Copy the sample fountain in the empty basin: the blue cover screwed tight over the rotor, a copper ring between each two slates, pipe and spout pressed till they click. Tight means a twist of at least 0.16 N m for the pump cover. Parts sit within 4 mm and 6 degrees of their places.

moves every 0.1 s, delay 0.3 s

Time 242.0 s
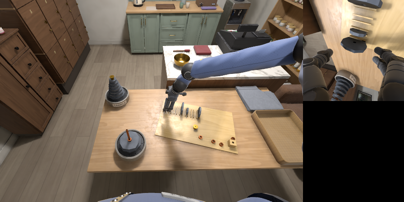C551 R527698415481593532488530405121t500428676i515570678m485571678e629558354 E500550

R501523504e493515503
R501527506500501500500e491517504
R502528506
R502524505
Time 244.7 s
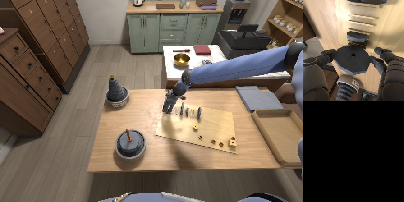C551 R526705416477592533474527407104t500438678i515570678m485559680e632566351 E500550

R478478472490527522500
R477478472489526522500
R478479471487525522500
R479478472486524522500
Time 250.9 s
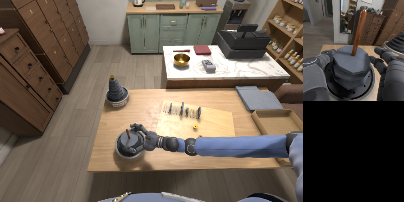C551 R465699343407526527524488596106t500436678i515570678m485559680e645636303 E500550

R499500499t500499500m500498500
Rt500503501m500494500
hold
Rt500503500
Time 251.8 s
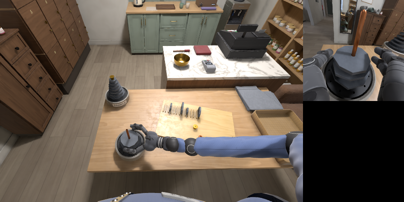C551 R465699343407526527524488596118t500428677i515570678m485567678e645636303 E500550

R511464501503498495500t500508500i500488500m500488500e518470509
R529475503508496488500t500505500i500488500m500488498e527458507
R548493506512493480500t500505500i500488499m500488494e534449502
R557507508514491477500t500507500i500488493m500488488e534448499
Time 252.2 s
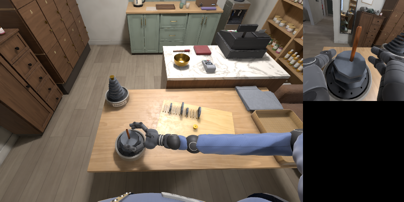C551 R467688343408529526523486596094t500440677i515558678m485554678e649630305 E500550

R559513508514489476500t500509500i500488487m500487484e529451498
R558516507512488476500t500510497i500488484m500489488e525454498
R558515508511487476500t500512490i500489489m500490494e520457499
R558516508511485476500t500512485i500490494m500492498e516460500
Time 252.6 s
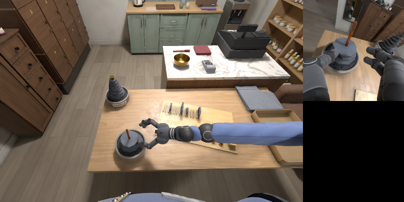C551 R493690347419553524501461592066t500449677i515539669m485535664e662610305 E500550

R558517508510484476500t500512485i500492498e513464501
R558516509509483476500t500510491e509468503
R558517508508483476500t500507496m500499500e506473504
R558516508506482476500t500506499e503475507
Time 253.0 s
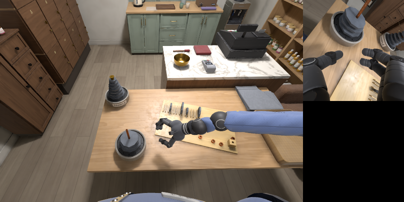C551 R518698350436574518468452581040t500465661i515528660m485526660e669594304 E500550

R559517508505481476500t500502501e500477510
R559517509504480477500t500496503i500497499m500497499e498479512
R557517508502480478500t500502500i500499500m500501500
R557517508501479478500m500501500
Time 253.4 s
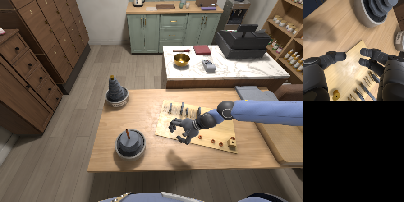C551 R544706353458590512434460564033t500471659i515526660m485525660e672583305 E500550

R557517508500479478500i500501500
R554516508498480479500i500501500e488491521
R549516507497481481500e486494522
R536517506498486486500e487499518
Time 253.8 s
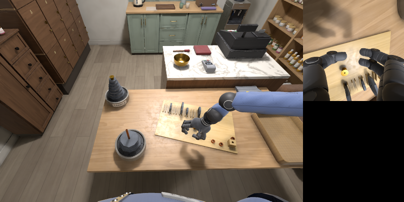C551 R565712356479598506412478542031t500472659i515525660m485526660e670578309 E500550

R524519502498491490500
R512517500499495494500
R503514500
hold
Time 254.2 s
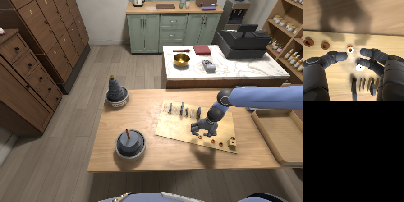C551 R582720358497600500403497523031t500473659i515525660m485526660e667577315 E500550

R499502499
hold
hold
hold
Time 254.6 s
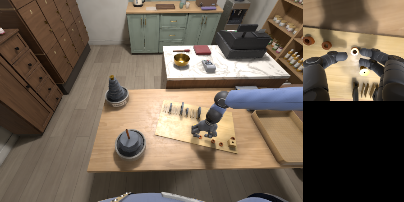C551 R583724358500600500402500521031t500473659i515525660m485526660e665579317 E500550

R498500498
R497502497
R497504497
R498504498
R499504498
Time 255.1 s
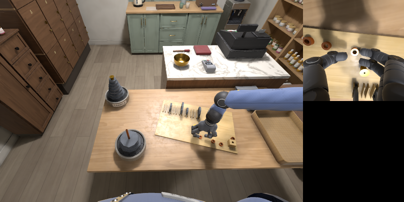C551 R583725357500600500402500522031t500473659i515525660m485526660e665579317 E500550

R499503498
R499504499
R499504499
R499504499
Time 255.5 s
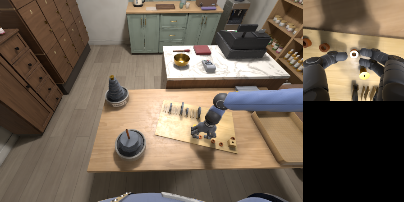C551 R583727357500600500402500522031t500473659i515525660m485526660e664581317 E500550

R499504499
R499504499
R499504499
R499504499
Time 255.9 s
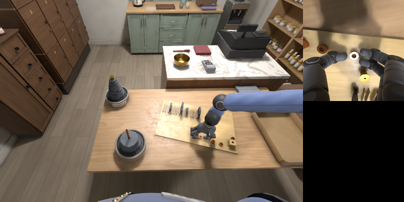C551 R583730357500600500402500522031t500473659i515525660m485526660e664582317 E500550

R499498499
Rm500500501
hold
hold
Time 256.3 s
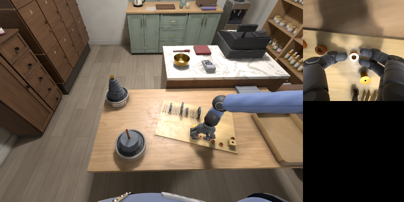C551 R583731357500600500402500522030t500473658i515525660m485526660e664583318 E500550

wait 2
Rt500503500i500497500m500497500
Rt500505500i500495500m500495500
Rm500495500
Rt500503500i500495500m500495500
Rt500503500i500495500m500495500
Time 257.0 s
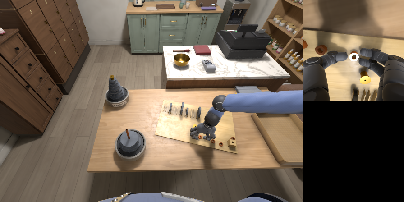C551 R583731357500600500402500522028t500474658i515524660m485525660e664583317 E500550

Rm500495500
Rt500503500i500495500m500495500
Rt500498500i500495500m500501500
Rm500501500
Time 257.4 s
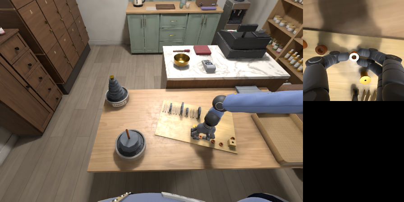C551 R583731357500600500402500522018t500479659i515518660m485519660e664583317 E500550

Rt500501499i500500499m500498499
Rt500505498i500500499m500496498
Rt500504499i500502500m500497499
Rt500503499i500499500
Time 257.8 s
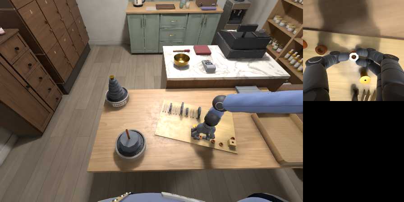C551 R583731357500600500402500522016t500477659i515514660m485518660e664583317 E500550

Rt500503499m500497499
Ri500498499
hold
Rt500503499i500498499m500496499
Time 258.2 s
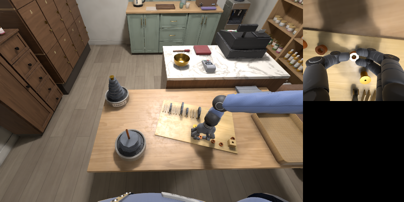C551 R583731357500600500402500522014t500480658i515516660m485516660e664583317 E500550

hold
R499492499
R497484499t500504499
R487477498499495499500m500496498
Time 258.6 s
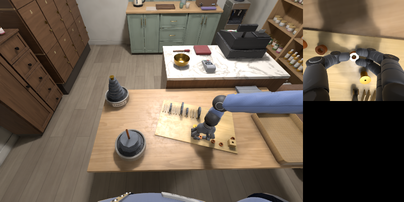C551 R583731357500600500402500522013t500480658i515515660m485516660e664583317 E500550

R474473496499488499500i500497499
R459471495500481500500e482491524
R449470494500476500500t500504498m500495497e474491532
R445470493499474499500e469491537
